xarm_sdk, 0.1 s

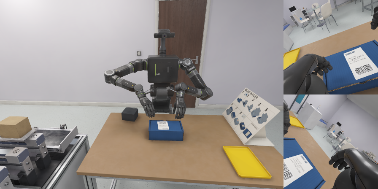R 522 -109 165, 36 17 -92, 80 44 40, 63, tips 15 8 125, 21 86 125, 4 86 126, -12 86 122, -27 88 109. L 457 78 131, 10 -26 -96, -99 -16 -6, 63, tips 15 -8 124, 21 -86 125, 4 -86 125, -13 -86 122, -27 -89 109. Base. Camera 1514 -89 727, -92 -7 -37, -7 100 -3
right.set_servo_cartesian([521.6, -109.1, 165.2, 156.4, 1.6, 118.1])
right.set_gripper_position(559)
right.move_thumb(14.8, 7.6, 124.8)
right.move_index(21.0, 85.8, 125.4)
right.move_middle(3.8, 85.6, 125.5)
right.move_ring(-12.1, 86.5, 121.8)
right.move_little(-27.4, 88.4, 109.5)
left.set_servo_cartesian([456.8, 78.1, 131.4, -176.7, -15.9, -81.6])
left.set_gripper_position(559)
left.move_thumb(15.0, -7.9, 124.4)
left.move_index(20.7, -86.0, 125.2)
left.move_middle(4.0, -86.0, 125.0)
left.move_ring(-12.6, -86.5, 121.8)
left.move_little(-27.4, -88.9, 109.3)
base.move(0.0, 0.0, 0.0)

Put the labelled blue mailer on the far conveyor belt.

right.set_servo_cartesian([545.2, -111.4, 154.3, 164.3, -0.8, 123.7])
right.set_gripper_position(554)
right.move_thumb(14.9, 7.7, 124.8)
right.move_index(21.0, 86.0, 125.4)
right.move_middle(3.6, 85.9, 125.5)
right.move_ring(-12.1, 86.6, 121.8)
right.move_little(-27.3, 88.4, 109.5)
left.set_servo_cartesian([456.8, 91.7, 130.5, -177.1, -18.7, -67.9])
left.set_gripper_position(560)
left.move_thumb(15.1, -8.2, 124.3)
left.move_index(20.6, -85.7, 125.0)
left.move_ring(-12.6, -86.8, 122.0)
left.move_little(-27.4, -88.9, 109.4)
base.move(0.1, 0.0, 0.0)
